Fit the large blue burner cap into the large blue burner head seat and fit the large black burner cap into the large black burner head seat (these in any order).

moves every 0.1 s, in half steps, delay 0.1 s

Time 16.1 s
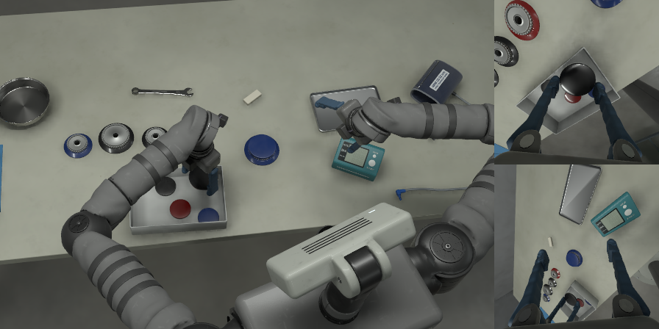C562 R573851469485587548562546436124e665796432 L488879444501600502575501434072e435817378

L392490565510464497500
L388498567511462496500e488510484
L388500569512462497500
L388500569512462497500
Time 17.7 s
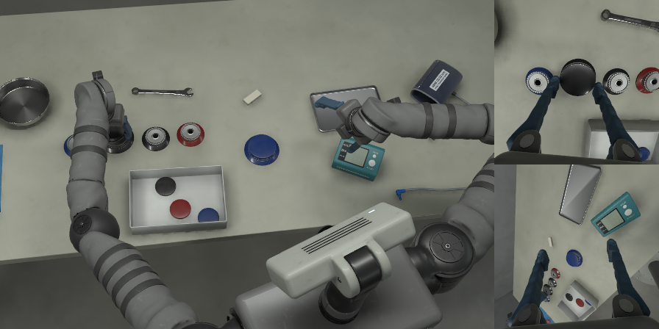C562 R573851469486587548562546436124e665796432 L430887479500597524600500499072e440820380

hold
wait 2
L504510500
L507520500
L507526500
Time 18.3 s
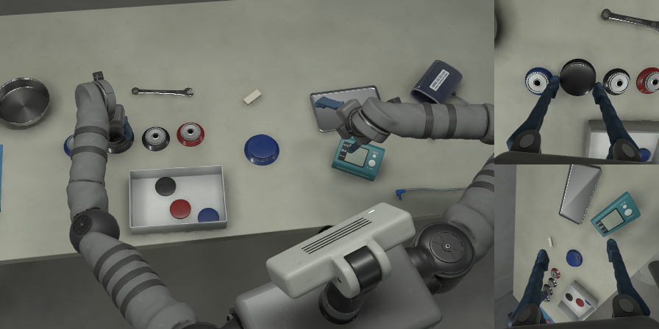C562 R573851469486587548562546436124e665796432 L430888479500597524600500499072e440820380

L504522502
L501516502
L501512502
L501510502
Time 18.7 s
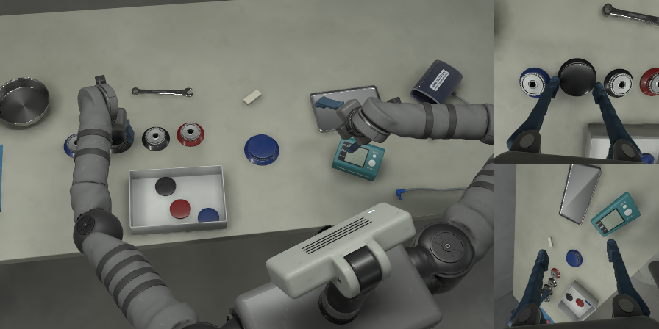C562 R573851469486587548562546436124e665796432 L431892479500597524600500499072e441822381

L501510502
L499510503
L499510503
L499508503
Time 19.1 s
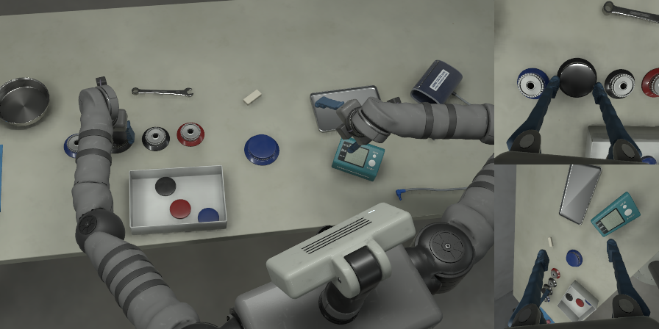C562 R573851469486587548562546436124e665796432 L431893480500597524600500499072e442822381

L501508502
L501508502
hold
L500504500
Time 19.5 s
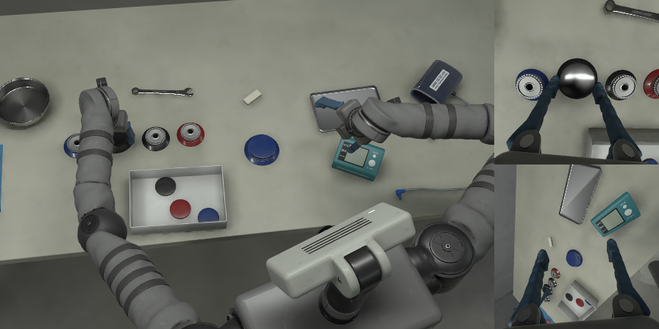C562 R573851469486587548562546436124e665796432 L431895480500597524600500499072e443823382

hold
hold
L500500500
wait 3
L500500500500500500511
hold
hold
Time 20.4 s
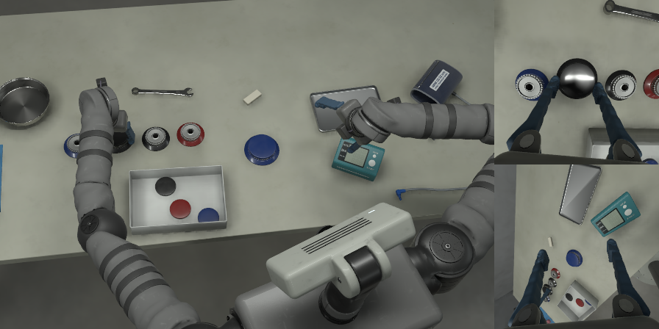C562 R573851469486587548562546436124e665796432 L431895480501597524600500499072e443823382

hold
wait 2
L500494500
L500480500
L500458500504500502540
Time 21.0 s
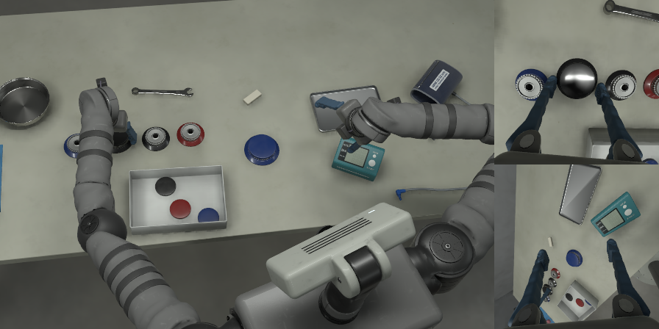C562 R573851469486587548562546436124e665796432 L431895480500597524600500499084e443823382

L499436498512500504500
L502420492521500508500
L507412480529500510500
L513414467535500512500
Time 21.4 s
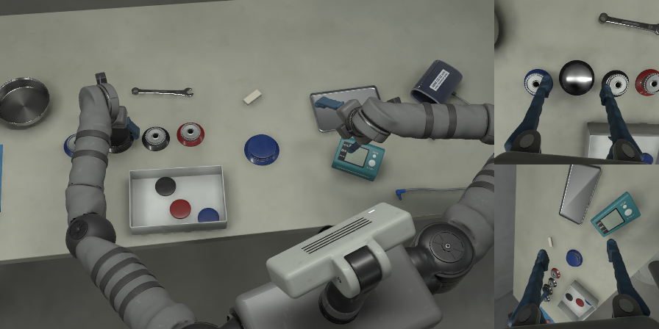C562 R573851469485587548562546436124e665796432 L431885480498595530600503500118e436821377

L520424451536500513500
L524432439538500512500
L527440433538500512500e443526392
L526444434535500512500
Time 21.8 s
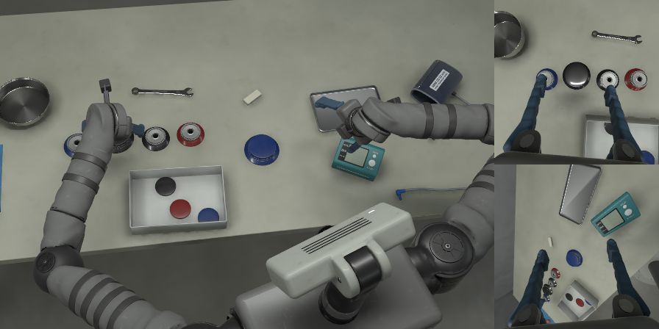C562 R573851469485587548562546436124e665796432 L434871472490587549599511501124e422823359

L523452442530502512500
L518462456524502509500
L511480475
L506492490
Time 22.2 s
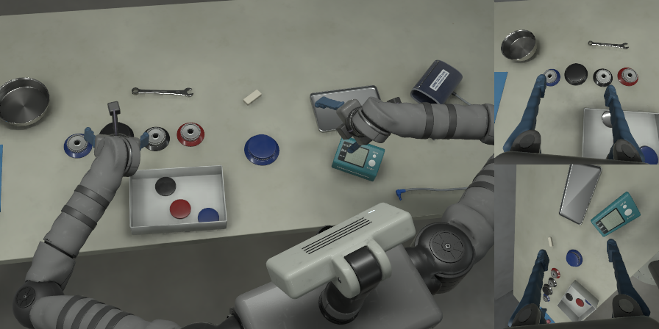C562 R573851469485587548562546436124e665796432 L438863462484574565598518504124e415826344

hold
hold
hold
hold
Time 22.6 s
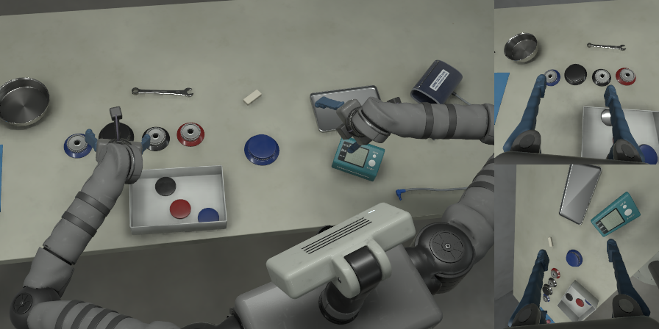C562 R573851469485587548562546436124e665796432 L439862461484573567598518504124e415827342

hold
hold
hold
hold
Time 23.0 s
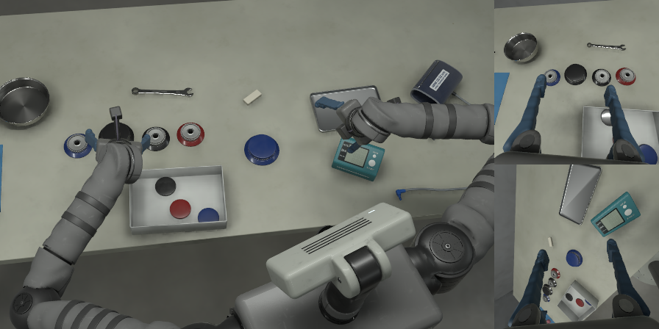C562 R573851469486587548562546436124e665796432 L439862461484573566598518504124e415827342

hold
hold
hold
hold
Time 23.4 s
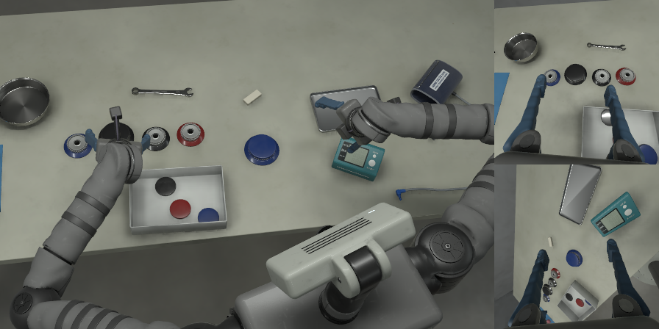C562 R573851469486587548562546436124e665796432 L439862461484573566598518504124e415827342

done
